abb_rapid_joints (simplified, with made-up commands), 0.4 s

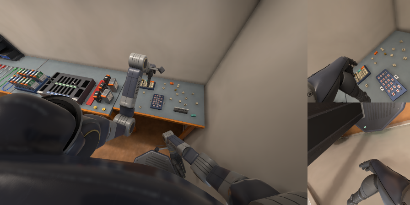R joints -29 20 -37 24 28 -109 8, 108 -149 786, -73 -62 27, -19 -19 -96, 96, tips 15 -12 123, 21 106 124, 4 106 125, -13 107 122, -28 104 102. L joints 4 29 -3 97 2 -89 0, 556 206 1054, 0 0 -100, -100 0 0, 72, tips 15 12 123, 15 -105 124, 6 -44 74, -10 -41 66, -22 -39 60. Torso joints 722. Base. Camera 97 24 1568, 48 18 -86, 34 -94 0
T_ROB_R: MoveAbsJ [-29.4,19.7,-37.0,23.7,27.5,-109.1,8.2], v10, fine, tool0;
T_ROB_R: g_MoveTo 96.0;
T_ROB_R: Set_thumb [15.0,-12.0,123.1];
T_ROB_R: Set_index [21.1,105.7,124.2];
T_ROB_R: Set_middle [4.0,106.3,125.3];
T_ROB_R: Set_ring [-12.5,106.7,121.6];
T_ROB_R: Set_little [-28.1,104.4,102.2];
T_ROB_L: MoveAbsJ [3.7,29.1,-2.7,96.7,1.9,-88.8,-0.4], v10, fine, tool0;
T_ROB_L: g_MoveTo 71.8;
T_ROB_L: Set_thumb [15.1,12.3,123.0];
T_ROB_L: Set_index [15.4,-105.3,123.8];
T_ROB_L: Set_middle [6.1,-43.6,74.2];
T_ROB_L: Set_ring [-10.2,-40.5,66.5];
T_ROB_L: Set_little [-21.6,-39.3,60.0];
Set_torso [722.4];
Set_base [0.0,0.0,0.0];

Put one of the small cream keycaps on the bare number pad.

T_ROB_R: MoveAbsJ [-29.7,19.9,-36.9,23.4,27.7,-109.0,8.2], v20, fine, tool0;
T_ROB_L: MoveAbsJ [3.9,29.2,-2.6,96.5,2.0,-88.7,-0.5], v30, fine, tool0;
T_ROB_L: g_MoveTo 72.0;
T_ROB_L: Set_thumb [15.0,12.0,123.1];
T_ROB_L: Set_index [15.8,-105.7,124.2];
T_ROB_L: Set_middle [6.0,-43.6,74.1];
T_ROB_L: Set_ring [-10.3,-40.6,66.5];
T_ROB_L: Set_little [-21.3,-39.4,59.9];
Set_base [1.2,7.7,-1.5];
